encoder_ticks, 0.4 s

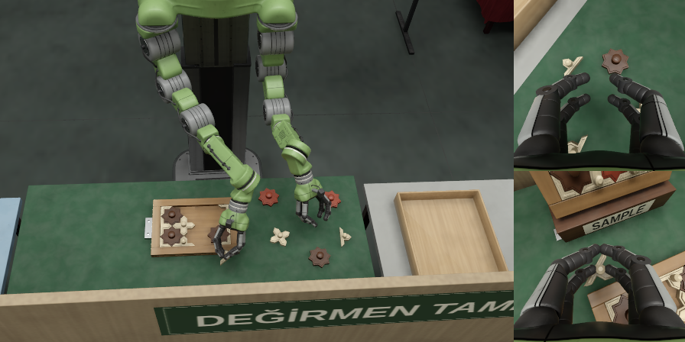R joints -28 27 46 29 120 87 -63, 737 -9 92, 65 -27 -71, -39 -92 0, 0, tips 18 -5 146, 18 8 146, -18 15 147, -18 -12 147. L joints 4 -9 63 66 133 103 -101, 631 304 95, 54 30 -79, 48 -88 0, 27, tips 18 22 146, 18 -22 146, -18 -22 146, -18 22 146. Torso joints 681. Base. Camera 1506 -63 1674, -56 10 -82, 9 99 5
1735,2359,2567,2381,3416,3040,1327,0,18,-5,146,18,8,146,-18,15,147,-18,-12,147,2096,1951,2762,2801,3561,3215,898,27,18,22,146,18,-22,146,-18,-22,146,-18,22,146,681,0,0,2048

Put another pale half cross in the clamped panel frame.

1713,2401,2547,2338,3270,3191,1448,0,18,-3,145,18,4,144,-18,9,144,-18,-5,145,2096,1951,2762,2801,3561,3214,898,28,18,22,147,18,-22,146,-18,-22,146,-18,22,146,681,0,0,2048
